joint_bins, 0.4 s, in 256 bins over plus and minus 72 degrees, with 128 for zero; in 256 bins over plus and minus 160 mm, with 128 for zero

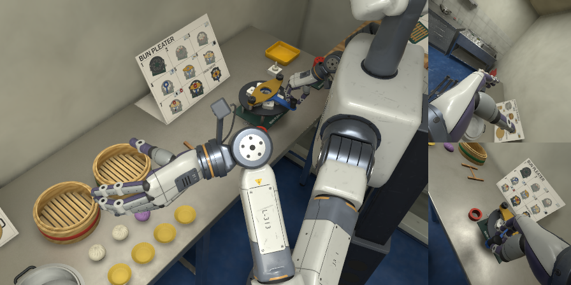R joints -53 22 39 127 60 -52 -30, 242 -426 143, 2 -2 -100, 99 17 2, 15, tips 20 32 124, 22 67 126, 1 57 124, -10 44 56, -22 42 50. L joints -1 74 45 140 36 -96 135, 438 473 667, 98 -4 -22, -3 -100 4, 96, tips 15 12 123, 21 -106 124, 4 -106 125, -13 -107 122, -28 -104 102. Torso joints 888. Base. Camera 158 839 1220, 20 -64 -74, -94 -35 4

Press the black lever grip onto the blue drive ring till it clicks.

128 128 127 126 128 129 126 2 126 116 136 129 134 131 128 132 131 128 128 128 128 128 128 128 128 128 128 128 128 128 255 128 128 128 128 128 128 128 128 128 128 128 128 128 128 128 128 128 128 128
